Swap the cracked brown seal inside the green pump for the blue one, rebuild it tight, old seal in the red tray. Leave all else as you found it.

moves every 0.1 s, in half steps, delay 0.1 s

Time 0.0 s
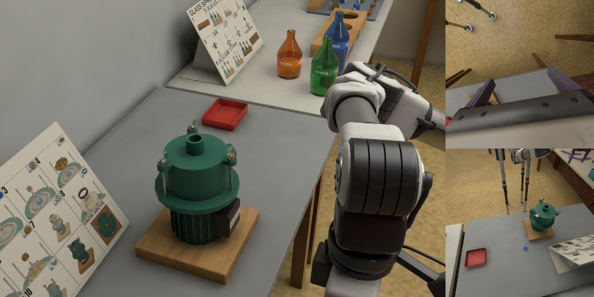C535 R532626339500600499461500408110e552594423

hold
B504498500
B514494500
B527489500
B540484500
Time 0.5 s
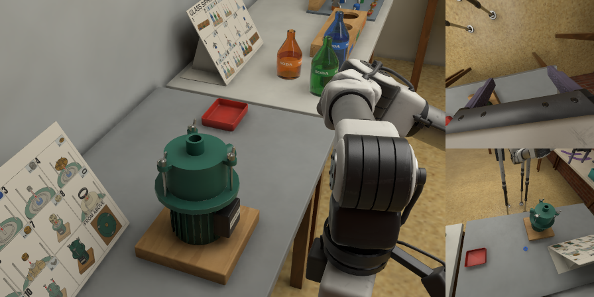C535 R530625341500600500461500408110e551594425

B549480500
B555478500
B556478500
B554478500
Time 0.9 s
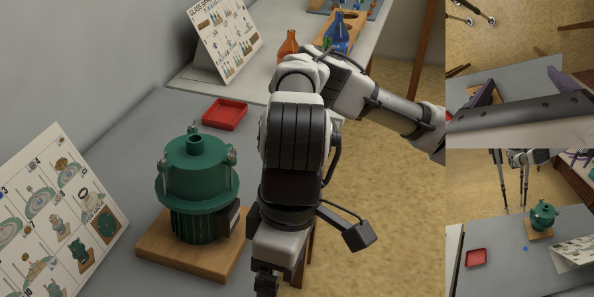C535 R513626358500600499461500408110e536594439

B549480500
B540484500
B528489500
B514494500
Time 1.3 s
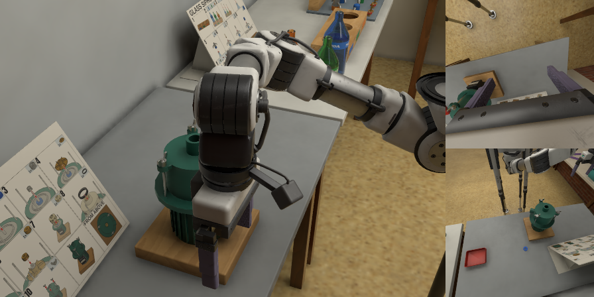C535 R498626373501600499461499408110e520594456

hold
hold
hold
hold
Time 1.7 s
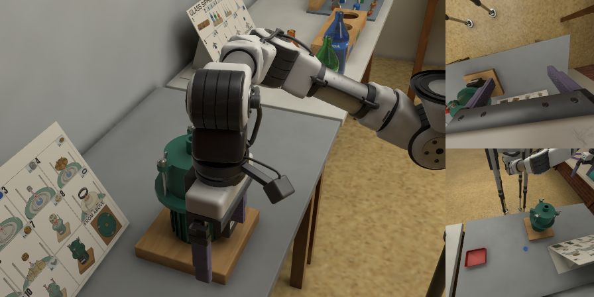C535 R497626374500600499461500408110e517594458

hold
hold
hold
E490507
E464524
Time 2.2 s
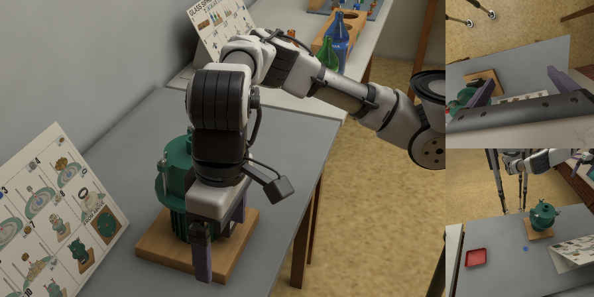C535 R497626374500600499461500408110e517594458

E431547
E401568
E387578
E392574
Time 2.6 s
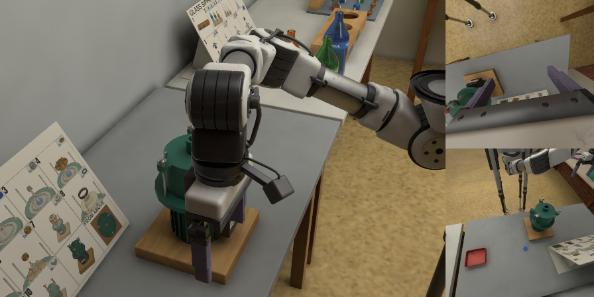C535 R497626374500600499461500408110e517594458

E416557
hold
hold
hold
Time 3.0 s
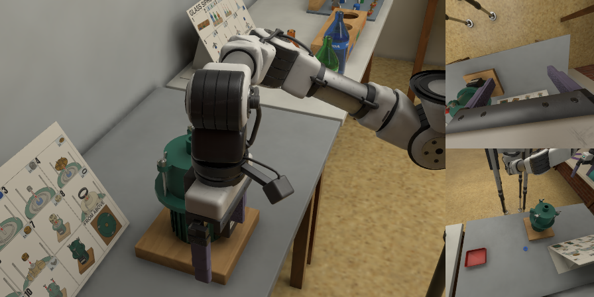C535 R497626374500600499461500408110e517594458

hold
hold
hold
hold
R502500519500510500460
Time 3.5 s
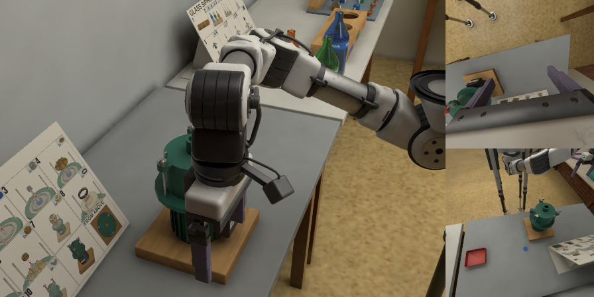C535 R497626374500600499461500408110e517594458

R503500543500524500460
R501500572500540500460
R503498593500552500500
R503498608500560500500
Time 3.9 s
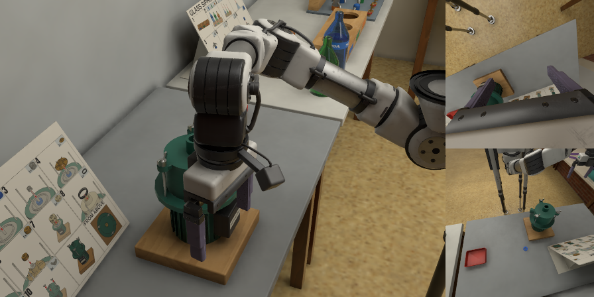C535 R497626385500600499442499419110e519593467

R504500612500562500500
R504500615500562500500
R504500615500564500460
R505498614499564498460
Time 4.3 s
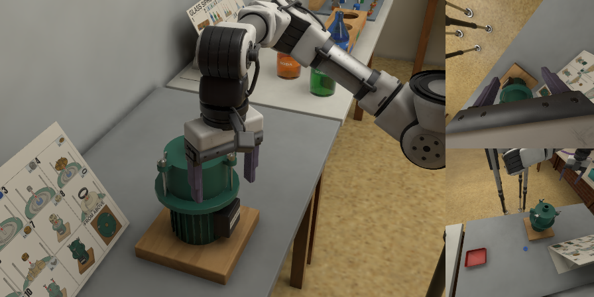C535 R498626409499600499412499453080e528591489

R504500615500564497473
R504500615502562499500e562506576
R504500612502562499500e557520572
R503500608500560500500e559518565
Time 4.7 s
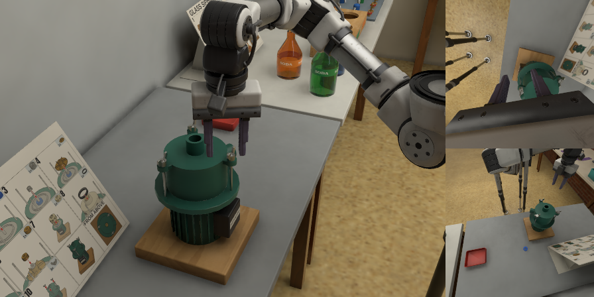C535 R499626434499600499400499499046e542590508

R503500600500556500500
R503500578502544499500
R503500550502528499500
R501500524502514499500
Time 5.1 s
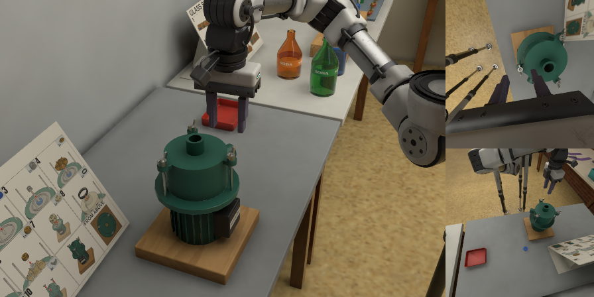C535 R500626452499600499406500535046e554593520

R499500508
hold
hold
R502514499
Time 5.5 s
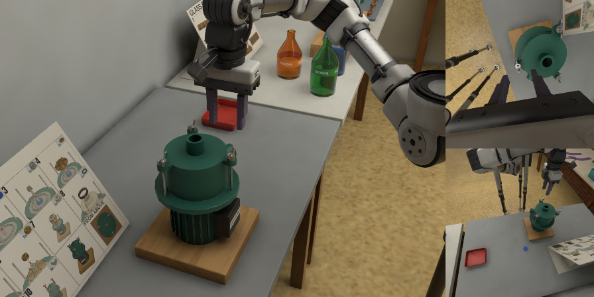C535 R500626454500600500408500539046e556593521

R504530499
R507548502
R507562502
R507564502
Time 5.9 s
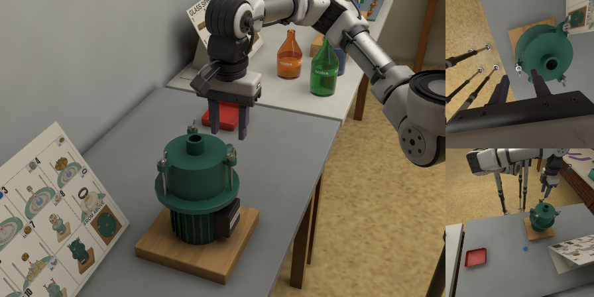C535 R501634455500600500408500539046e557595522

R506556501
R503542500
R502532499
R500518500
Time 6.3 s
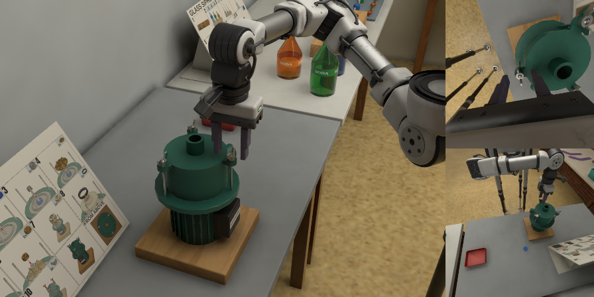C535 R501645455500600500408500539046e557600525

hold
hold
R500500500498500501460
R500500500498500501460
R500500500500500500460
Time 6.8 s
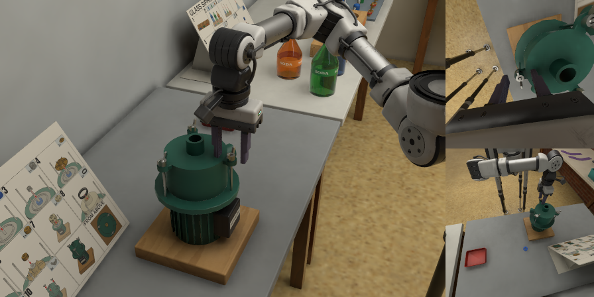C535 R501646455500600499408500539046e557601526

R500498500500500500460
hold
hold
hold
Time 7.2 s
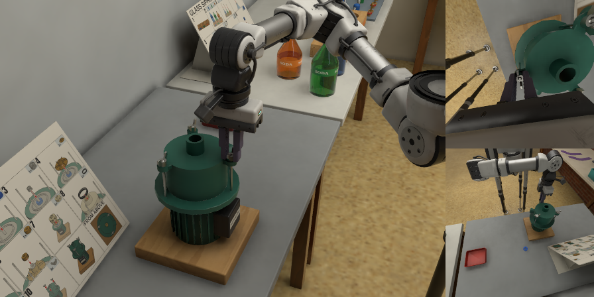C535 R501646455499600499408500539015e557601526

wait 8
R502498499
hold
hold
R502498499500456500500
R502498499502414499500
R502498499500396500500e484532502
R502498499500396500500e493514500
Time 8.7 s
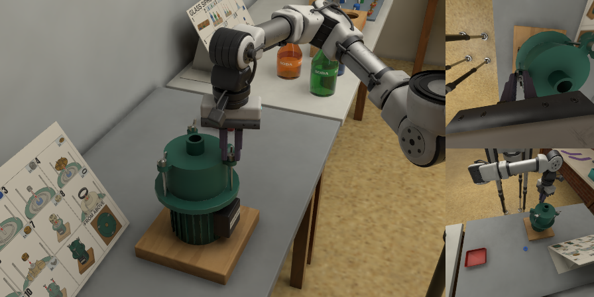C535 R501646455500600500400500500015e555605526

R502498499500396500500e497504500
R502498499500396500500e502494499
R502498499500396500500e499500498
R502498499500396500500e498498497
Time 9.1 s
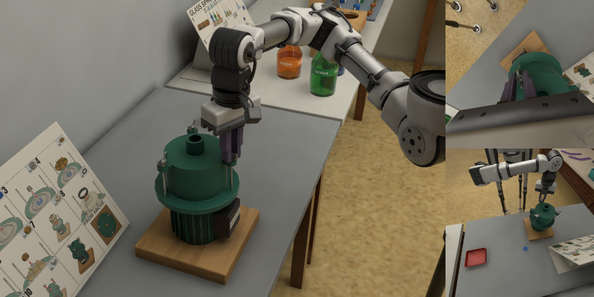C535 R502646455500600499428499431015e554607526

R502498499500396500500e495502496
R502498499500402500500e500492497
R502498499500438500500
R502498499500476500500
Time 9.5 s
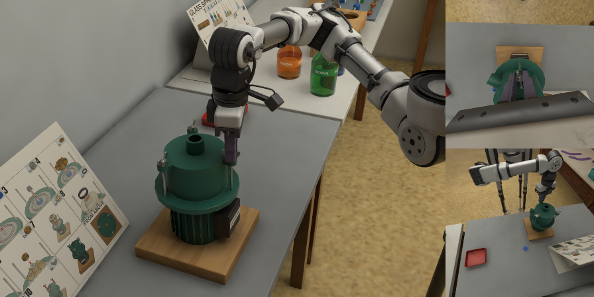C535 R502646455500600499491499400015e554607526

hold
hold
R500498497500502500529
hold
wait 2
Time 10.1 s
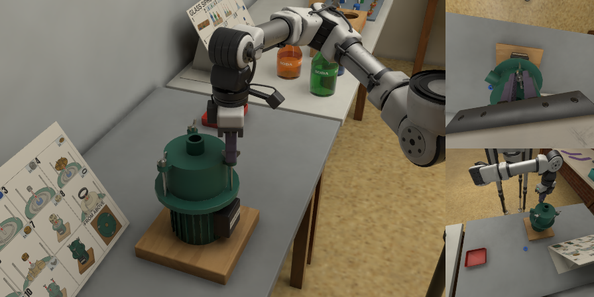C535 R502646455500600499496499400015e554607526

hold
hold
hold
R499500496
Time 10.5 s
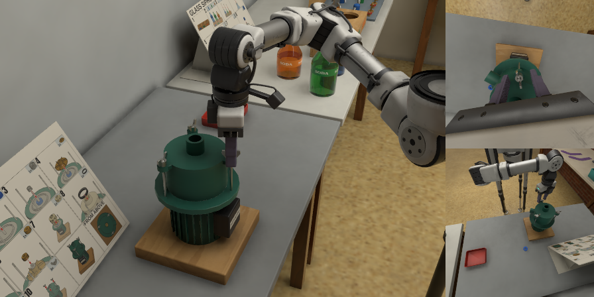C535 R502646455500600499495499400044e554606526

R497500492
R482500489
R466500485
R466500478
